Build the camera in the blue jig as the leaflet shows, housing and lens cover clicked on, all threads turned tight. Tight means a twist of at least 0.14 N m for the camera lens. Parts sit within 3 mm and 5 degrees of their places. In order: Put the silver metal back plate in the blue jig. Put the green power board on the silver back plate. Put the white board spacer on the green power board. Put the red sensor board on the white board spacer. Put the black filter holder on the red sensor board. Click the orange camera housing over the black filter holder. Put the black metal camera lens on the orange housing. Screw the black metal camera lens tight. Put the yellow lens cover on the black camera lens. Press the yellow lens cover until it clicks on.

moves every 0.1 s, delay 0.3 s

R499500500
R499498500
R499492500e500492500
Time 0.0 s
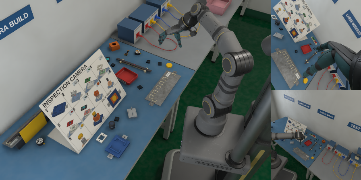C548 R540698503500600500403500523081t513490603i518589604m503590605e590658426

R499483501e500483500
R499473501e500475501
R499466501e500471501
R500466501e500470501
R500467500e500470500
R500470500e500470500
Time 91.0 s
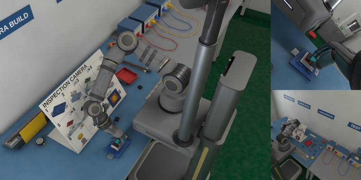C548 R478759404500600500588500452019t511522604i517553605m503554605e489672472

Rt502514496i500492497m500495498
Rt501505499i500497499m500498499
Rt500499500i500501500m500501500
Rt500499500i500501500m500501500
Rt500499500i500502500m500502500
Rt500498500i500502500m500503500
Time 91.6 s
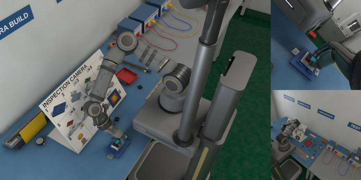C548 R478759405500600500588500452020t512522605i517554605m503554605e489672472

Rt500495500i500507500m500506500
Ri500506500
Rt501498500
hold
hold
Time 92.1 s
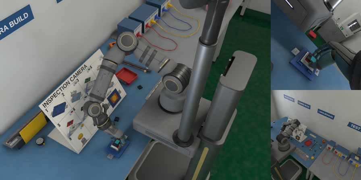C548 R478759405500600500588500452027t511518605i517558605m503558605e489672472

hold
R500490500t501495500i500505500m501505500
R500480504500503500500t500490500i500510500m501511500
R500468520500515500500t500487500i500513500m500513500
R500462540500528500500
R500466560500539500500m500505500
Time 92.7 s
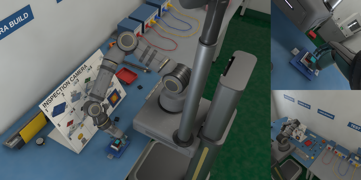C548 R478758404500600500587500452038t513514605i517565605m503564605e489672472

R500472572500544500500
R500480579500546499500
R501484581500547499500
R502486583500547499500
R504486583500548500500
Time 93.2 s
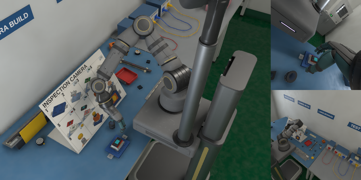C548 R477746422499600500562501422060t512503605i517576605m504576605e505661485

R506487584500547500500
R508487583500547500500
R510488583500547499500
R512488583500547499500
R514488582501547499500
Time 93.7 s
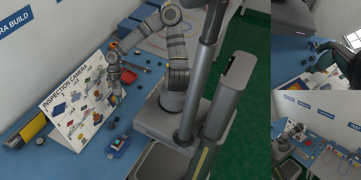C548 R478741452499600500505500400061t512503605i517576605m504576605e536653493

R515488582501547500500
R515490582501547500500
R513492583500547500500
R508496584500547500500
R504499584500547500500
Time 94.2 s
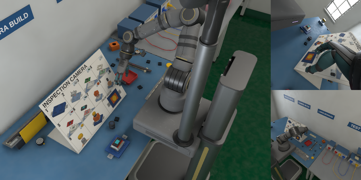C548 R482736483500600500446500416061t512503605i517576605m504576605e557650488

R499502583501547500500
R495504583501547500500
R490507583501547500500
R486509582501547500500
R482511581501547500500
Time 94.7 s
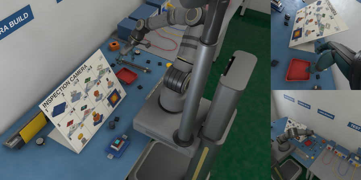C548 R485735515500600499407500463061t512503605i517576605m504576605e562650486

R480512580501547500500
R477514579501547500500
R476515578501547500500
R475516575501545500500
R475517571502543500500
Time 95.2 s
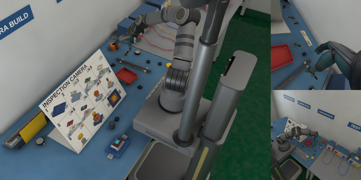C548 R480739546500600499403500524061t512503605i517576605m504576605e553652492

R476519566502541500500
R477520560502538499500
R480521547502532499500
R484520533502525499500
R488514518
